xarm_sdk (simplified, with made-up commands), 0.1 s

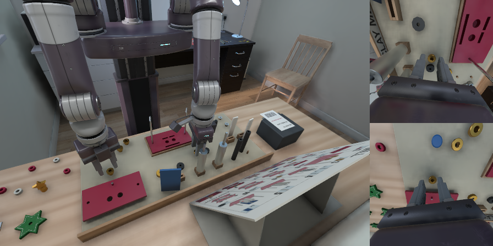R 448 -239 51, 0 0 -100, -24 97 0, 31. L 491 52 46, 0 0 -100, -98 19 0, 31. Base. Camera 815 -184 497, -67 37 -65, 44 90 5
right.set_servo_cartesian([448.1, -238.9, 51.3, -180.0, -0.1, -166.2])
right.set_gripper_position(285)
left.set_servo_cartesian([491.4, 51.8, 45.5, 179.9, 0.0, -100.8])
left.set_gripper_position(285)
base.move(0.0, 0.0, 0.0)

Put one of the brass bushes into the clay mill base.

right.set_servo_cartesian([448.2, -238.8, 51.3, -180.0, -0.2, -166.2])
left.set_servo_cartesian([490.8, 53.7, 34.1, 179.9, 0.0, -100.8])
